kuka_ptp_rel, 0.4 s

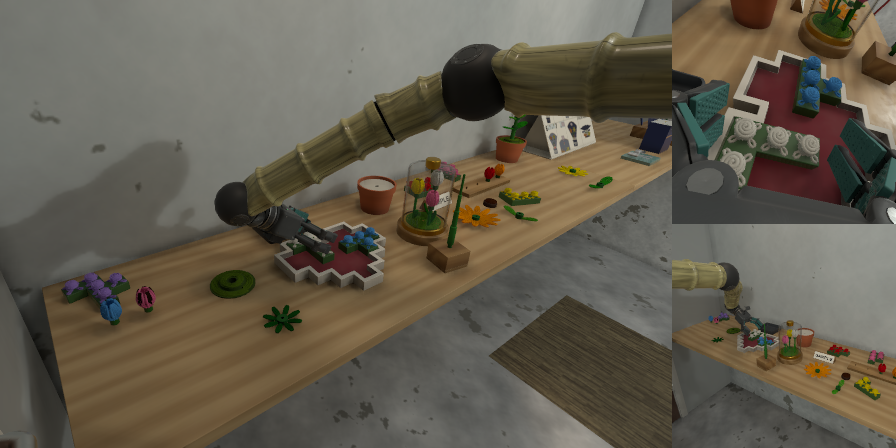R joints 83 8 57 55 73 105 148, 875 -186 66, -9 -82 -56, -99 12 -1, 106. Torso joints 745. Base. Camera 261 361 555, 62 -62 -49, -69 -72 3

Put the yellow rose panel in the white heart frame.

PTP_REL {A1 2.23, A2 2.29, A3 0.07, A4 2.61, A5 0.24, A6 0.57, A7 -0.53}
